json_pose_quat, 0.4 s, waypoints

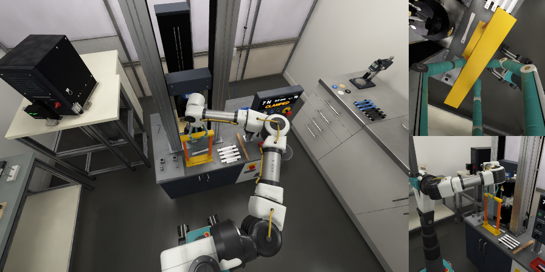R 600 -126 380, 0 1 -100, -100 2 0, 39, tips 0 -29 200, 21 13 199, -21 13 199. Base. Head -15 57. Camera 51 -25 1244, 52 -14 -84, -26 -97 0
{"arm": {"position": [0.600, -0.126, 0.380], "rotation": [0.003, -0.700, 0.715, 0.003], "gripper": 0.039, "thumb": [0.000, -0.029, 0.200], "index": [0.021, 0.013, 0.199], "middle": [-0.021, 0.013, 0.199]}, "base": [0.000, 0.000, 0.000], "head": [-0.262, 0.994]}

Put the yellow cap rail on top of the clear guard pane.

{"arm": {"position": [0.600, -0.126, 0.379], "rotation": [0.002, -0.700, 0.714, 0.004], "gripper": 0.049, "thumb": [0.000, -0.035, 0.200], "index": [0.027, 0.016, 0.199], "middle": [-0.026, 0.016, 0.199]}, "head": [-0.264, 0.991]}
